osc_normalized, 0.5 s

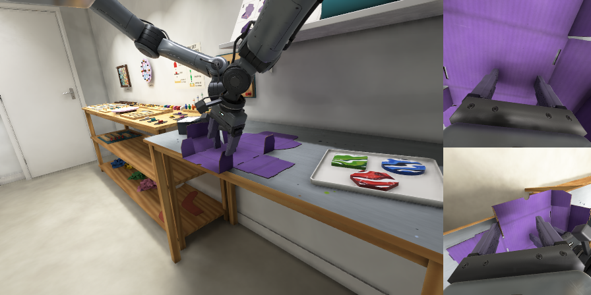R 303 -102 885, 1 46 -89, 0 89 46, 77. L 417 19 815, 0 0 -100, 0 100 0, 76. Base. Camera -108 -613 1083, 60 74 -31, 76 -65 -9

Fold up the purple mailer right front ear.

[0.003, 0.258, -0.190, -0.035, 0.007, -0.003, -0.63, 0.000, 0.000, 0.000, 0.000, 0.000, 0.000, -0.62, 0.000, 0.000, 0.000]
